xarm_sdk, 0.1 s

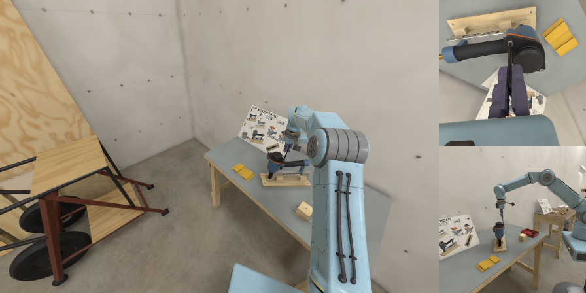R 686 88 1091, -1 0 -100, -43 90 0, 4. Camera 21 214 1583, 73 27 -63, 34 -94 0
arm.set_servo_cartesian([685.9, 87.6, 1090.6, 180.0, -0.7, -154.4])
arm.set_gripper_position(50)

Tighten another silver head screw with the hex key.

arm.set_servo_cartesian([686.0, 87.4, 1088.6, 180.0, -0.7, -156.9])
arm.set_gripper_position(0)
